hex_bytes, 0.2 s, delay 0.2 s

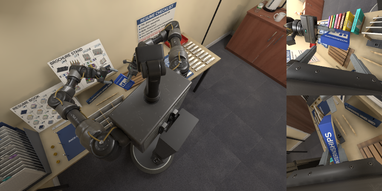R -156 897 653, -49 75 -44, -35 29 89, 24. L -264 848 648, 71 64 29, -52 76 -39, 110. Base. Camera 1184, -3 87 49, 100 3 0

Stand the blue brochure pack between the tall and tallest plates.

80E84A79F7C26789A5FFF800800800800800800000800800800
